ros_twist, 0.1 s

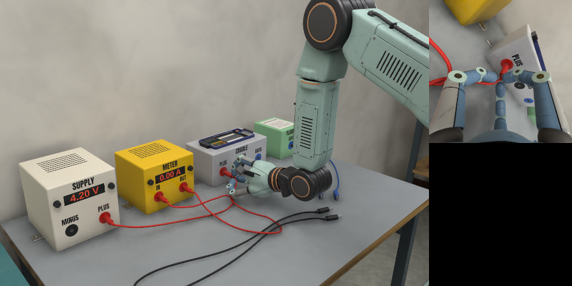R 590 -60 37, 95 0 -31, 15 -87 47, 11, tips 0 -15 133, 10 6 133, -11 7 133. Base. Camera -104 636 514, 69 -62 -36, -67 -74 0

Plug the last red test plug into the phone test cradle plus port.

twist: {linear: {x: 0.000, y: 0.000, z: 0.000}, angular: {x: 0.00, y: 0.00, z: 0.00}}
gripper: {position: 0.000}
thumb: {thumb_x: 0.000, thumb_y: 0.014, thumb_z: 0.001}
index: {index_x: -0.012, index_y: -0.007, index_z: 0.001}
middle: {middle_x: 0.013, middle_y: -0.009, middle_z: 0.001}
cmd_vel: {linear: {x: 0.000, y: 0.000}, angular: {z: 0.00}}
